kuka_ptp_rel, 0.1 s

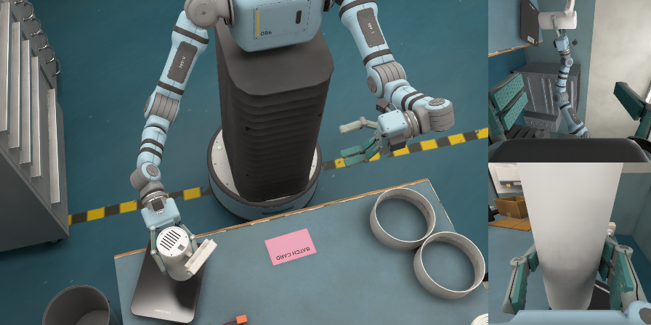R joints 35 33 65 79 -33 130, 656 -398 182, 97 20 -14, 20 -98 -1, 71. L joints 66 5 59 84 -100 34, 529 24 338, 0 -98 -22, -1 -22 98, 120. Torso joints 251. Camera 1081 -333 1289, -50 11 -86, 23 97 -1

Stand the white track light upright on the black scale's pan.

R: PTP_REL {A1 -0.33, A2 -0.64, A3 -1.54, A4 1.03, A5 1.55, A6 -1.60}
R: GRIP(60.8)
L: PTP_REL {A1 -0.02, A2 0.01, A3 0.06, A4 0.01, A5 0.00, A6 0.03}
